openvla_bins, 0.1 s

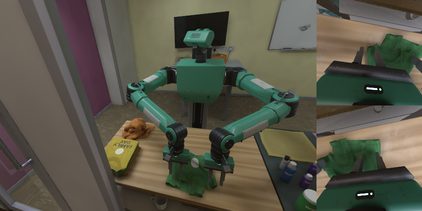R 83 311 695, 3 94 33, -96 -7 28, 37. L 248 327 642, 2 95 32, -95 -8 29, 34. Base. Camera 1458, -7 -88 -48

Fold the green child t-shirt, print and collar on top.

129 131 130 128 128 128 85 128 130 130 128 128 128 79 128 128 128
